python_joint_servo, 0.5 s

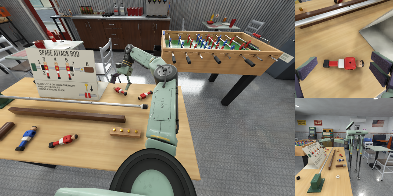R joints 11 100 -102 54 -33 102 -108, 722 253 52, -62 32 -72, 45 89 0, 120. Torso joints 605. Base. Camera 235 8 493, 67 7 -74, 10 -99 0
arm.servo_j([0.198, 1.752, -1.781, 0.944, -0.575, 1.787, -1.892])
arm.gripper.move(0.120)
torso.move(0.605)
base.move(0.000, 0.000, 0.000)

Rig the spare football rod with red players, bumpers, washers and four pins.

arm.servo_j([0.209, 1.723, -1.822, 0.993, -0.580, 1.719, -1.912])
